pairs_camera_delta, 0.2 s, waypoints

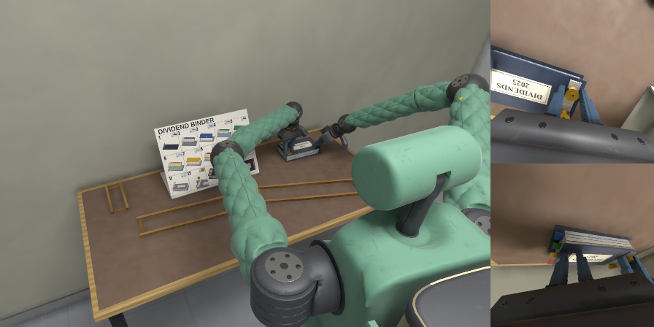R 355 -98 1672, -53 39 75, -57 49 -66, 16. L 209 -69 1625, -2 79 61, -88 28 -39, 28. Base. Camera 996, 2 -79 -61

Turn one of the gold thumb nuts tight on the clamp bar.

R: position x=+0 y=+4 z=+2 rotation rx=-0.4 ry=+0.1 rz=-0.5 | L: position x=+0 y=+0 z=+0 rotation rx=-0.1 ry=+0.3 rz=+0.3 grip=+5 | base forward=+0 left=+0 turn_left=+0.0
